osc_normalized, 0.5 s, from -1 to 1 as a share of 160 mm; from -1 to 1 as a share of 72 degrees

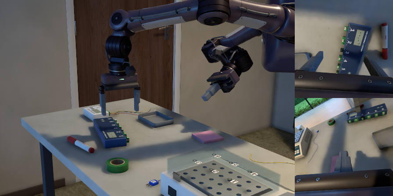R 337 235 123, 56 66 -50, 61 -74 -29, 0. L 609 359 100, -1 -1 -100, 83 55 -1, 102. Camera 288 1534 474, 19 -95 -27, -98 -19 0

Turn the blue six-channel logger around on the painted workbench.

[0.000, 0.000, 0.000, 0.000, 0.000, 0.000, 1.00, 0.247, -0.135, -0.232, 0.005, -0.001, -0.061, -0.85]
